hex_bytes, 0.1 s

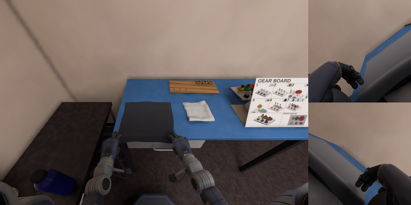R 101 626 299, -19 79 59, -25 -62 75, 53, tips 15 13 124, 24 81 125, 7 81 125, -10 40 66, -21 39 60. L -198 626 299, -2 79 62, 2 62 -79, 54, tips 15 -12 124, 24 -81 125, 6 -82 126, -10 -41 66, -22 -40 59. Base. Head 0 46. Camera 1478, 0 72 70, 100 0 0

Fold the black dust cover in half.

7FD8028197767F87F77228008008008008008008008008008008008008008008007FF7FF81A8877F17FE6F5800800800800800800800800800800800800800800800800800800800800
